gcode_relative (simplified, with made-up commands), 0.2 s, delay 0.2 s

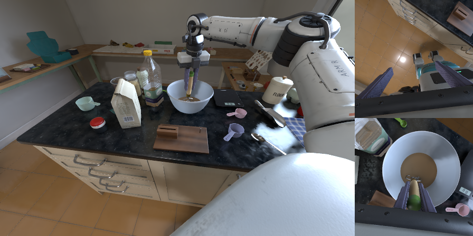R 585 -396 1058, 13 -4 -99, -30 -95 0, 25. L 250 174 1312, 0 0 -100, 0 -100 0, 128. Base. Head -32 42. Camera 141 -44 1348, 63 -39 -67, -53 -85 0

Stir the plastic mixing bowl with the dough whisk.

T1 G91 G1 X17.1 Y-23.0 Z0.5 A0.0 B0.0 C0.0 S0.0
